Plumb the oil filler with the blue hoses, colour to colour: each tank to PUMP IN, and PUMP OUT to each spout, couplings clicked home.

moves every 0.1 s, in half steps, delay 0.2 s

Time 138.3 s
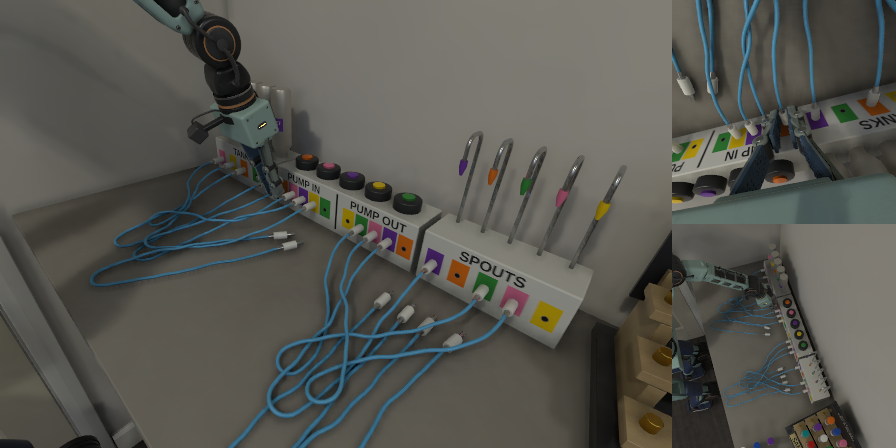C531 R469574406524594526426500567012e399458340

R530490535
hold
R523492525
R511494512506498495500
R499498499503498497500
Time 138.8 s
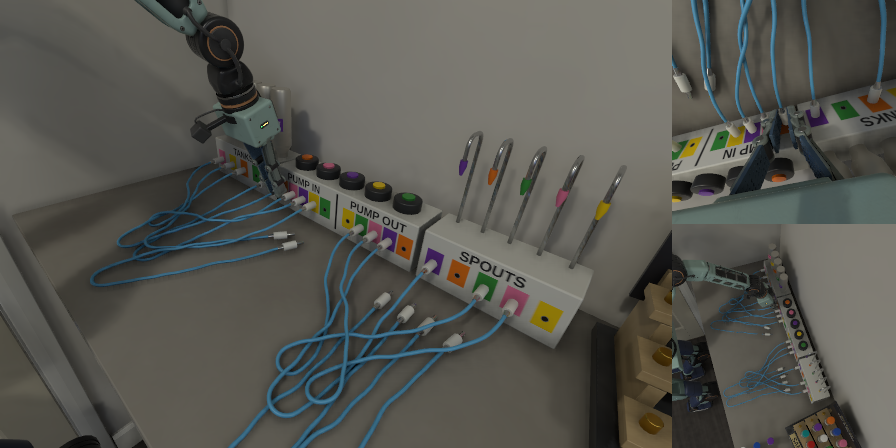C531 R470574407524594526426501567012e400459342

R496498496501500499500
R496500496
hold
hold
R500500500500500500500
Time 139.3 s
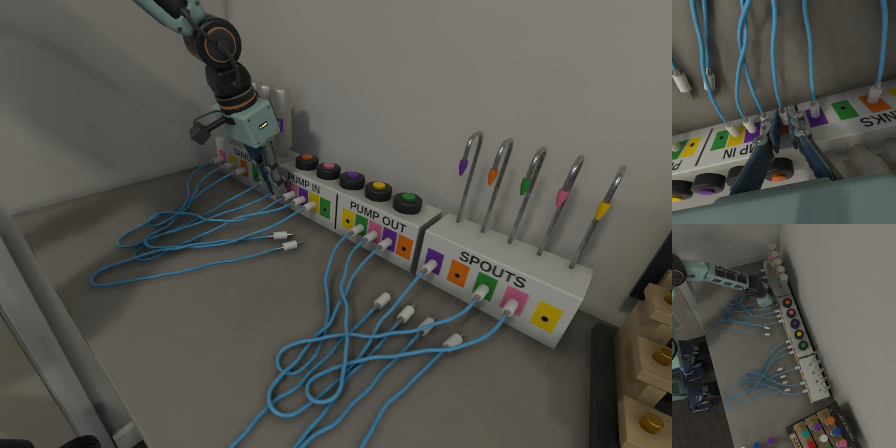C531 R470574407525593527426501567012e399458340

hold
hold
hold
R499500499500500500510
R499500499500500500506
hold
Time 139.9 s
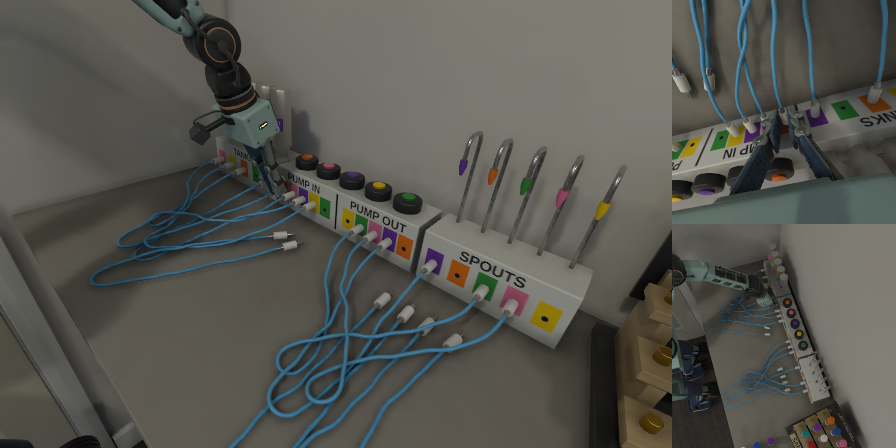C531 R470574407525593527426501567012e399458340

hold
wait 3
R496484496499500501500
R490468487
R491460473500506500500
R495466460500516500500
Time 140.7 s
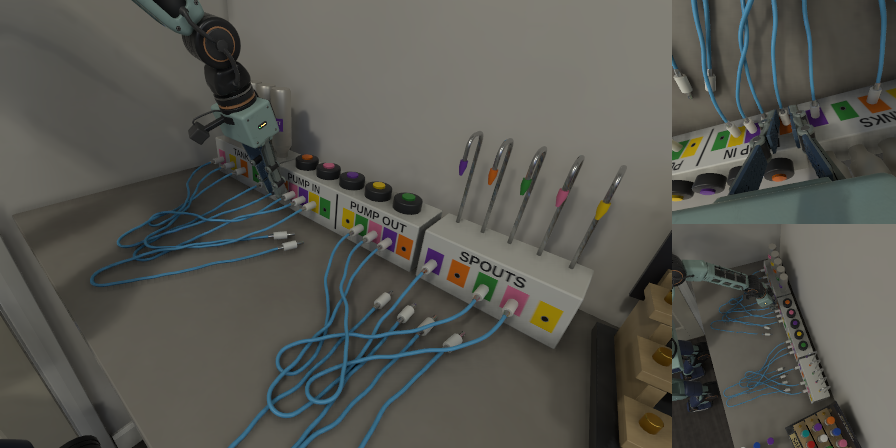C531 R470573407525593526426501567019e399457340

R500482448500526500500
R505498438500532500500
R507508435500532500500
R507508435499532499500
R505508435497534500500
